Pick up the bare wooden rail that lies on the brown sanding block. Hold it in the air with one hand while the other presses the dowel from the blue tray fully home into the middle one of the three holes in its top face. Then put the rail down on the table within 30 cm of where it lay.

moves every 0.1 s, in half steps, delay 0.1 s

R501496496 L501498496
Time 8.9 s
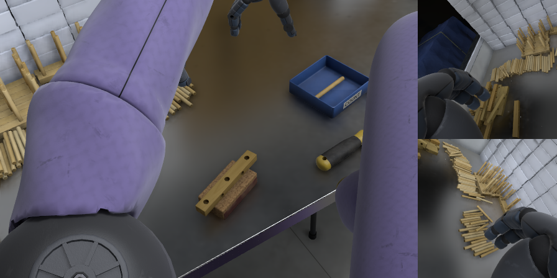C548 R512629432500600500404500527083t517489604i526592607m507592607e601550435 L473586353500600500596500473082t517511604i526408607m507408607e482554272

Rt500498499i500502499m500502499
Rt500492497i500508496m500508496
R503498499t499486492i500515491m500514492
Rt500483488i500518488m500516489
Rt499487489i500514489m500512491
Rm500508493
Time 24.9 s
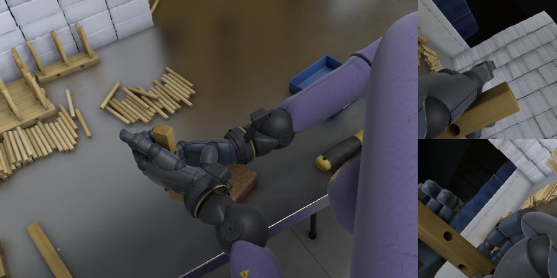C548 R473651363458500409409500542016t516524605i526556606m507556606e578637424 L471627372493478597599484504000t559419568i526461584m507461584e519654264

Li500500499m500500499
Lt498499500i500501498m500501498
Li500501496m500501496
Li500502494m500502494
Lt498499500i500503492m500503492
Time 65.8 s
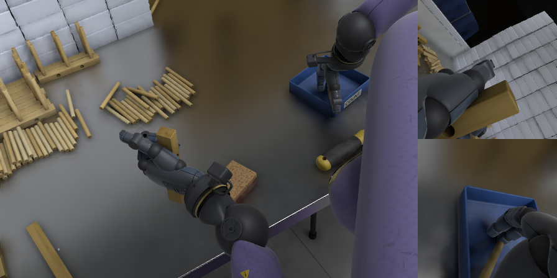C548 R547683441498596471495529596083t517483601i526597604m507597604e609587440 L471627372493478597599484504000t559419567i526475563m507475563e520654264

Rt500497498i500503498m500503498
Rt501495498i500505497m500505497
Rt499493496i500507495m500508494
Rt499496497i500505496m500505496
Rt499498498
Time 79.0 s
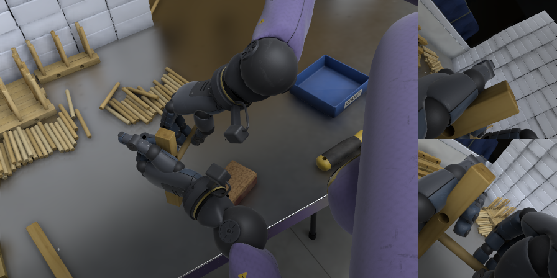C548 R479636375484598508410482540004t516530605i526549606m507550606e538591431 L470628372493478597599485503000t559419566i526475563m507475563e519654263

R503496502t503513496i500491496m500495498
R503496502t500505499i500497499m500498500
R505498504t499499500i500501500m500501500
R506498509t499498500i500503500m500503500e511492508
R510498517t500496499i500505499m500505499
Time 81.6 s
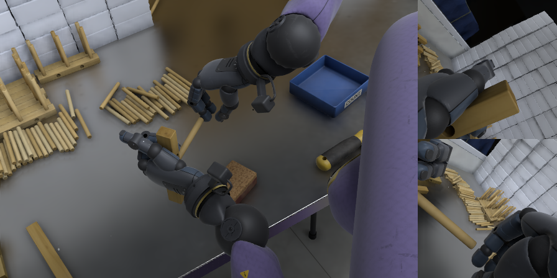C548 R488638389484598508410482540002t517529605i526547606m507547606e557590441 L471627372493478597599484504000t559419566i526475563m507475563e520654264

Rt500504500
Rt500502500
Rt500502499i500497499m500498499
Rt501505498i500495498m500497499
Rt501508497i500493497m500496498
Rt500505499i500496498m500498499
R501496496497498500500t500501500i500499500m500501500
R499496494496498502500
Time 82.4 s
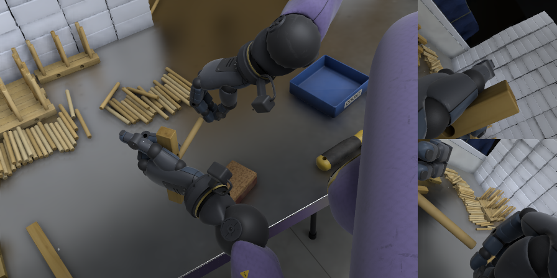C548 R488638389484598507410483539000t517534605i526542606m507542606e557590441 L471627372493478597599484504000t559419566i526475563m507475563e520654264

R497496490493498503500
R496496485493498503500
R494496481
R494498478499500502500e476496492
R493498475
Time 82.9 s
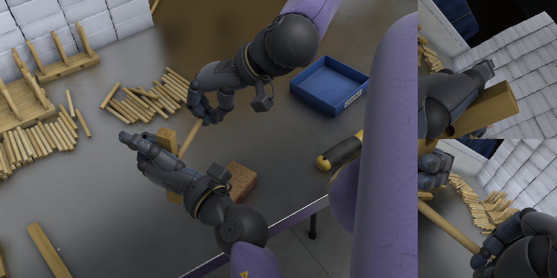C548 R486638386482598503410483539000t517533605i526543606m507543606e556590440 L470628372493478597599484504000t559419566i526476562m507476562e519654263

R491496474 Lm500499490
R493494473
R493494473
R495496477
R496496478
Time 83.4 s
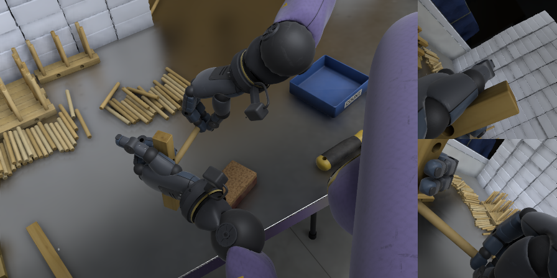C548 R485638384483598503410483540000t517533605i526543606m507543606e552590439 L470628371493480598599485504000t559419566i526476562m507476562e518654262

Li500499490m500499490
hold
hold
hold
hold
hold
hold
Li500499490m500499490
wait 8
R495492479496496502500
R495492477495496504500
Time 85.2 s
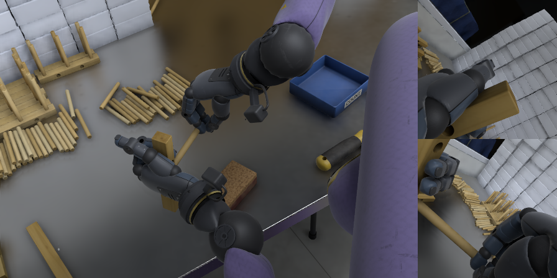C548 R485638383483598503410483540000t517533605i526543606m507543606e551591438 L469628370494480598599485503000t559419566i526476562m507476562e517654261

R493494473492496504500
R490492466491496506500
R488490462
R488490459495494504500
R487490456 Li500499490m500499490
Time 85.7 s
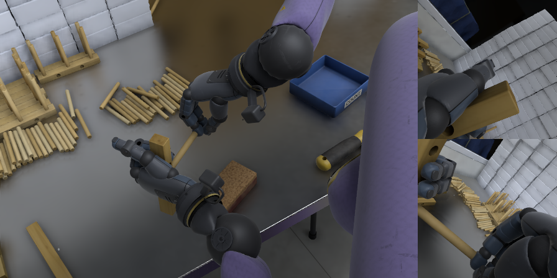C548 R484638381481598500411483542000t517533605i526543606m507543606e550592438 L468628369494482598599486503000t559419566i526476562m507476562e515653259

R487488453
R487488453
R487486453
R488484455
R501498498500500500500 L501498498500500500500
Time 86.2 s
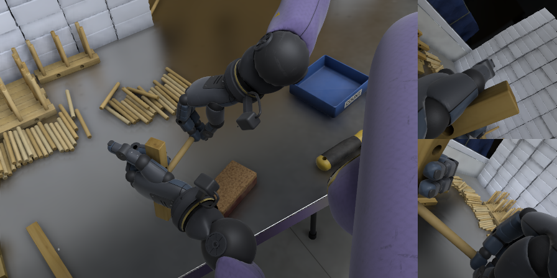C548 R483639380482598500411484543000t517533605i526543606m507543606e547592436 L467629368495484598599486503000t559419566i526476561m507476561e513653258

R501498498 L501496498
hold
hold
hold
hold
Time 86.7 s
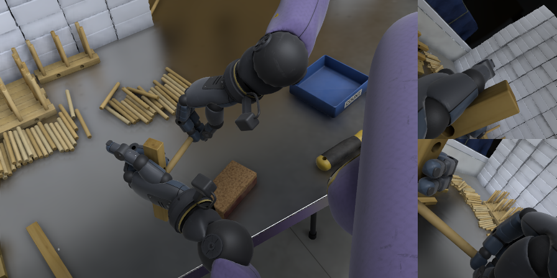C548 R483639380482598500412484544000t517533605i526543606m507543606e547593436 L467629367496485599599487502000t559419566i526477562m507477562e513653257

R505496504i500499499
R509498511t500498500i500503500m500504500
R512498514t500493501i500510501m500510501
R509498514t500489501i500514501m500510500 L502498497
Rm500511500
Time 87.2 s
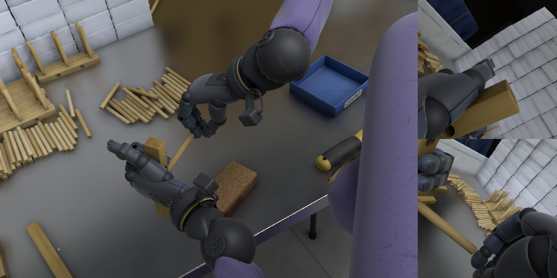C548 R484639382482598500411484543003t517530605i526549607m507549607e551592438 L467629368495484599599486503000t559419566i526477562m507477562e514653258

R502498501i500507500
hold
hold
R503500500493500503500t500496500i500504500m500504500
R500506500484498506500t500488500i500512500m500512500
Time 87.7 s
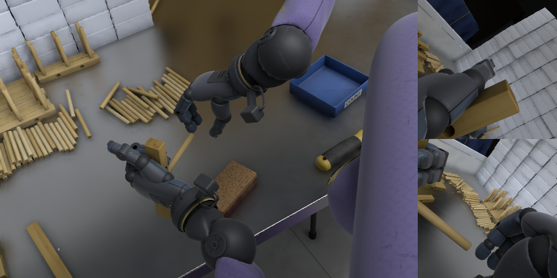C548 R484639383482598500411484543019t517523606i526558607m507558607e552592438 L467629368495484598599486503000t559419566i526477562m507477562e514653258

R499514502469496512500
R498518503457494518500
R498522503449494523500
R496524502446494523500
R496526502444492524500
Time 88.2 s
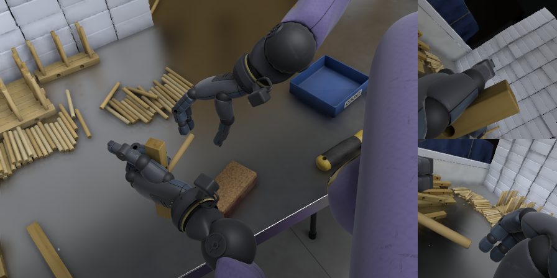C548 R483643383471591470412486545042t517511606i526569607m507569607e567596442 L467629368495484599599486503000t559419566i526477562m507477562e514653258

R496526499444492524500
R496520495452494519500
R495514489460494515500
R492512484464494516500e507542490
R491508479464494516500e506554485
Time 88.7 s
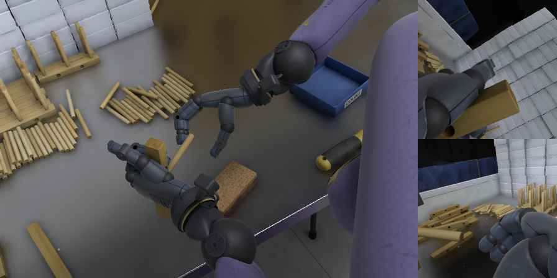C548 R481649382459561432411490544043t517511606i526570607m507570607e578602442 L467629368495484599599486503000t559419566i526477562m507477562e514653258

R489502470465494514500
R489502467468496514500
R487502466468496514500
R488502469466496513500
R487502471466496513500
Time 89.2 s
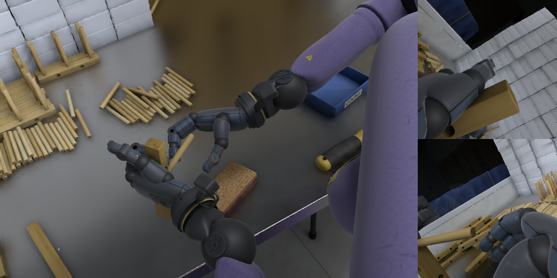C548 R478650375457531415410492542043t517511606i526570607m507570607e582622435 L467629368495484599599486503000t559419566i526477562m507477562e514653258

R485502467465498514500t500503500i500498500m500499500e514608404
R482502457464498516500t500507499i500496499m500498499e497596397
R477500449467496515500t500501500i500499500m500499500e485574408
R479496450480498510500e475540443
R482494457e474514479
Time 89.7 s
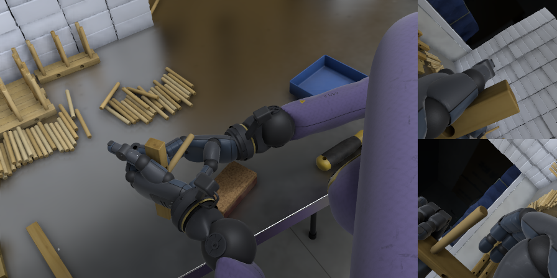C548 R472651363459495409409494541038t517514606i526568606m507568606e583650408 L467629368495484599599486503000t559419566i526477562m507477562e514653258

R487494463
R491496471
R494496481
R497496488t500504500i500495500m500495500
hold
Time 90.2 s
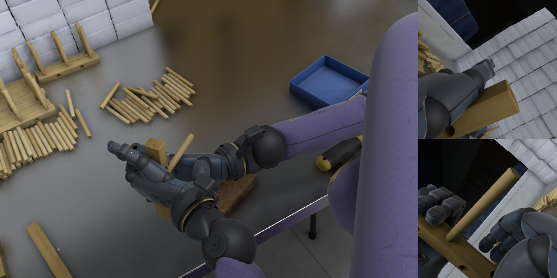C548 R469650356459494409409494541040t517513606i526568607m507568607e579651406 L467629368495484598599486503000t559419566i526477562m507477562e514653258

Rt500505500i500495500m500495500
Rt500504500i500495500m500495500
Rt500504500i500495500m500495500
Rt500505500i500495500m500495500
Rt500505500i500495500m500495500
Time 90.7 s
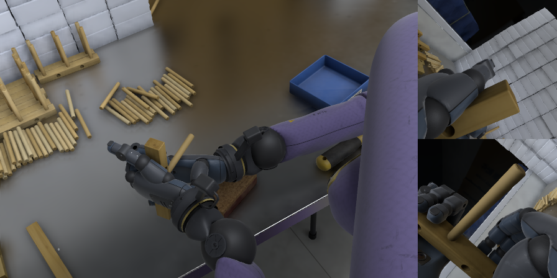C548 R469650356459494409409494541027t517518606i526561607m507561607e579651406 L467629368495484599599486503000t559419566i526477562m507477562e514653258

Rt500505500i500499500m500495500
Rt500505500i500501500m500494500
Rt501510497i500492497m500496498
Rt502523491i500483492m500490496
Rt504534483i500475487m500485494
Rt504534483
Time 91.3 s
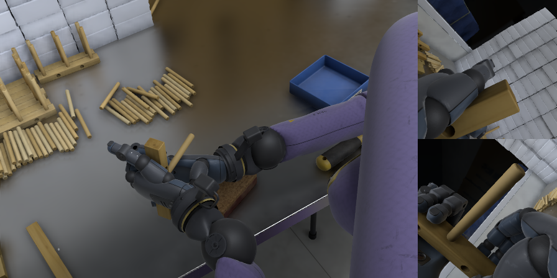C548 R469650356459494409409494541017t517524605i526557606m507557606e579651406 L467629368495484598599486503000t559419566i526477562m507477562e514653258

Ri500475487m500485494
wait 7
Lt500500501i500499492m500499492
Li500494510m500494510
Lt499500501i500478527m500477529
Lt499500501i500468531m500469533
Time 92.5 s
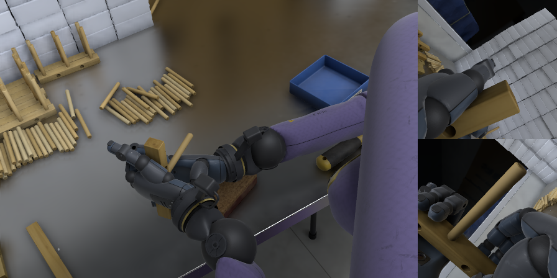C548 R469650356459494409409494541016t517525605i526557606m507557606e579651406 L467629367495484598599486503000t560419567i526471573m507471573e514653258

R501498498500500500500 L501498498t499500501i500467526m500472523
Li500480512m500481512
Li500490505m500490505
Lt500500501
R503496502 L499496494i500480504m500480504
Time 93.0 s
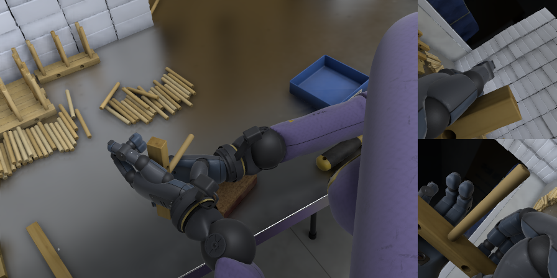C548 R469651356459494409409494541016t517525605i526557606m507557606e579651406 L467629368495484599599486503000t559419568i526440598m507440598e514653258

R509496511 L494496484
R516498526503500500500 L487496466i500485502m500485502e485498470
R522500548508500496500 L476498444e477496446
R521504560518502488500 L468498425e476494431
R513510554532506479500 L461496413e489496426
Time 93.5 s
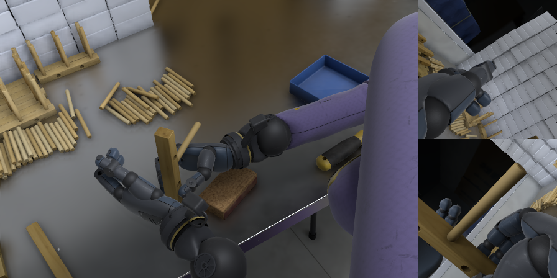C548 R472651364459499409409495541016t517525605i526557606m507557606e582649411 L463629359495484599599486503000t559419568i526422602m507422602e511653251

R506516543544508473500 L461496413e503500434
R502518541548508471500e456380596 L468496428e510504448
R501520543548508471500e454390571 L475498443e510502463
R502522541548508468500e457404550 L485496460
R502520541549508469500e458420534 L491496474
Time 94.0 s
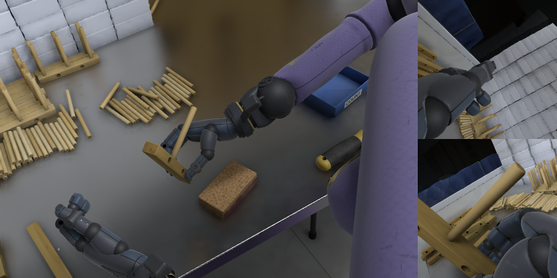C548 R473657376458544421412500547016t517525605i526557606m507557606e576623434 L454629340495484599599486503000t559419568i526421602m507421602e511653235

R503520537549508469500 L497498488
R500520537551508467500
R500522537551508467500
R499522536551506467500
R499522536551508467500
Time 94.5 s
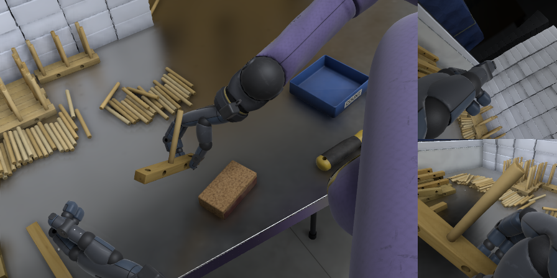C548 R473665388472584453416502554016t517525605i526557606m507557606e566608439 L453629338495484599599486503000t559419568i526421602m507421602e511652232

R498522538551508467500
R498528538551508467500e438498477
R497534535548508471500e435502473
R499544522534506480500
R502554511517502490500
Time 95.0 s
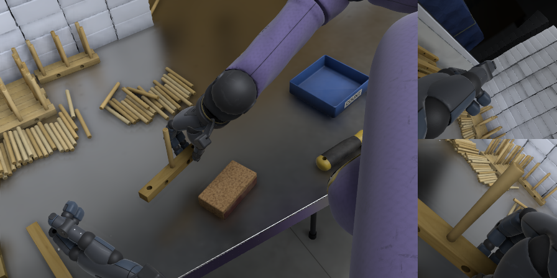C548 R473674399497600496420500561016t517525605i526557606m507557606e551607435 L453629338495484599599486503000t559419568i526421602m507421602e511652233

R502550504
R503542500
R501528498
R501516498
R501506498
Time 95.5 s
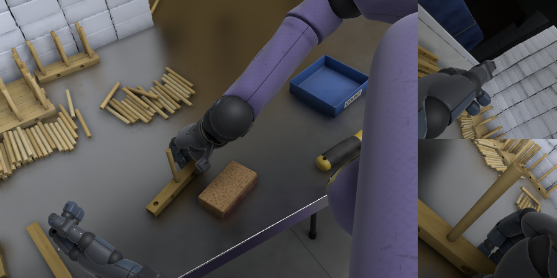C548 R473685400500600500421500561016t517525605i526557606m507557606e548613431 L453629338495484599599486503000t559419568i526421602m507421602e511652232

hold
hold
R501496498
hold
hold
hold
L503498500
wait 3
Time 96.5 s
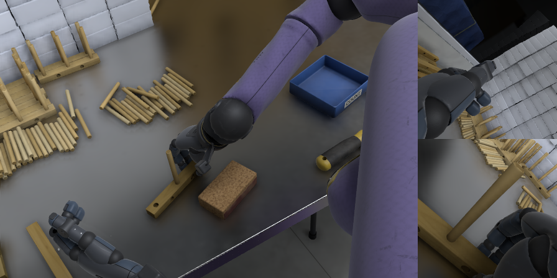C548 R473686400500600500421500561016t517525605i526557606m507557606e548613431 L453629338495484599599486503000t559419568i526421602m507421602e511652233

R501500498
R501504498
R501508498
R503508500
R503508500
R501496498
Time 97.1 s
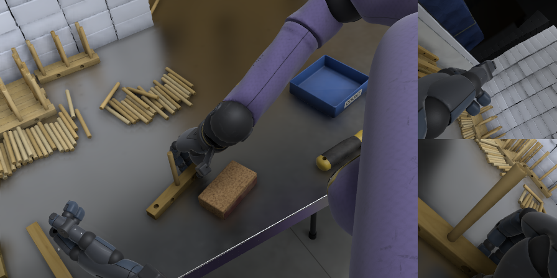C548 R473688400499600500421499561016t517525605i526556606m507556606e547614430 L453629338495484599599486503000t559419568i526421602m507421602e511652233

hold
hold
R503498500
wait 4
R501496498
hold
hold
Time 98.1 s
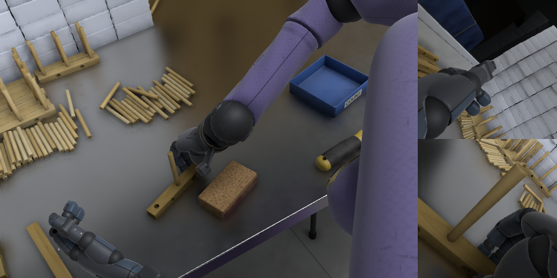C548 R473687400500600500421500561016t517524605i526556606m507556606e548614430 L453629338495484599599486503000t559419568i526421602m507421602e511652233

hold
Rt504526490i500481491m500489496
Rt501509498i500493498m500496499
Rt500499500i500501500m500501500
Rt500497500i500503500m500503500
Rt500496500i500505500m500505500
Rt500488500i500513500m500513500
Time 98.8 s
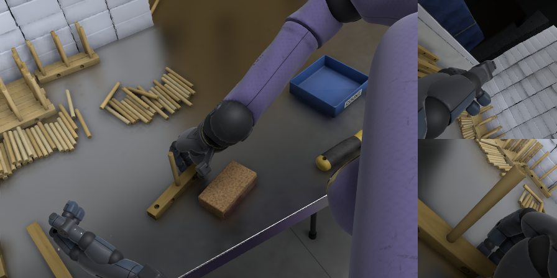C548 R473687400500600500421500561023t517521605i526560606m507560606e548614430 L453629338495484599599486503000t559419568i526421602m507421602e511652233

Ri500510500m500510500
Rt500493500i500506500m500506500
hold
hold
R503496500t500498500i500502500m500502500
R503488500
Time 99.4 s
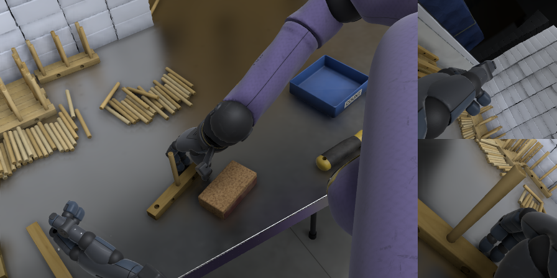C548 R473687400500600500421500561042t516511605i526569607m507569607e548614430 L453629338495484599599486503000t559419568i526421602m507421602e511652233

R503476502
R505458504
R510440507
R519416521
R530398537e542442538
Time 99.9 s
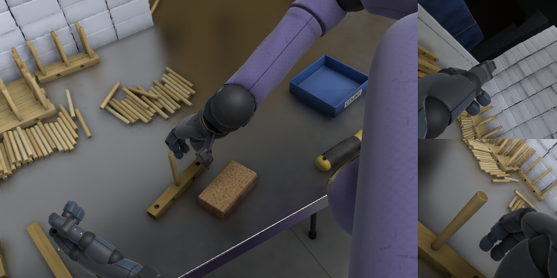C548 R475675403500600500421499561046t516509605i526571607m507571607e552608435 L453629338495484599599486503000t559419568i526421602m507421602e511652233

R536400543
R532414538
R523438526
R514462515
R507482507
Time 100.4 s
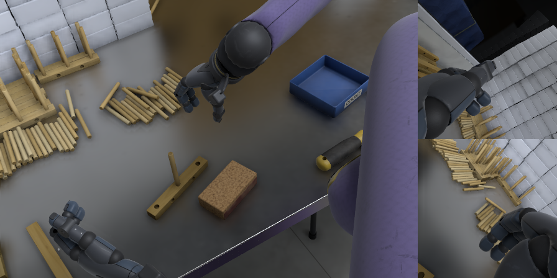C548 R482656411500600500421500561046t516509605i526571607m507571607e563597441 L453629338495484599599486503000t559419568i526421602m507421602e511652233

R503492502
hold
hold
hold
hold
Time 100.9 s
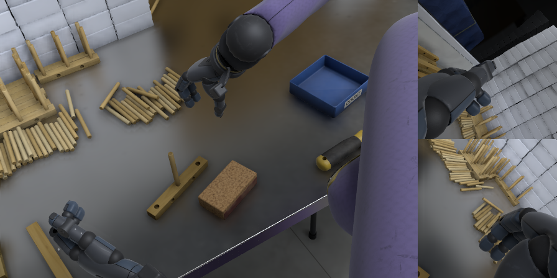C548 R482655412500600500421500561046t516509605i526571607m507571607e563597442 L453629338495484599599486503000t559419568i526421602m507421602e511652233

hold
hold
hold
hold
hold
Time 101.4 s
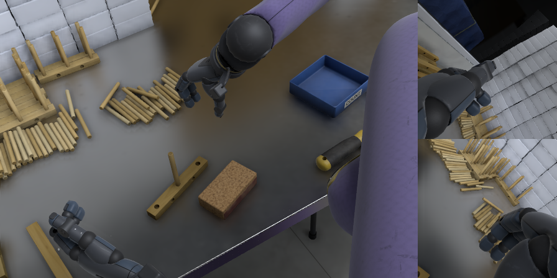C548 R482655412500600500421500561046t516509605i526571607m507571607e563597441 L453629338495484599599486503000t559419568i526421602m507421602e511652233

done
